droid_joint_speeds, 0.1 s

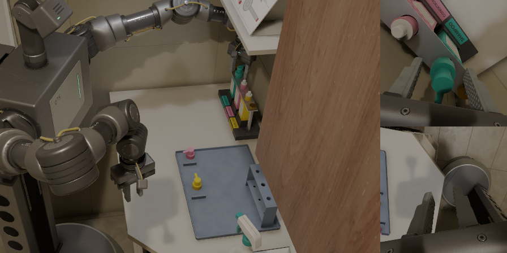R joints 127 32 -109 132 -70 24 52, 400 -204 275, 0 0 -100, -68 -73 0, 28. L joints 107 40 -143 41 -70 39 -27, 589 605 174, 0 0 -100, -88 48 0, 59. Torso joints 774. Base. Camera 686 -1036 1327, -13 73 -67, 97 22 6

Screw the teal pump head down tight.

[0.01, 0.00, 0.00, 0.01, 0.00, 0.00, 0.01, 0.75, 0.02, 0.03, 0.03, 0.05, -0.01, -0.05, 0.01, 0.34, 0.000, 0.000, 0.000, 0.00]
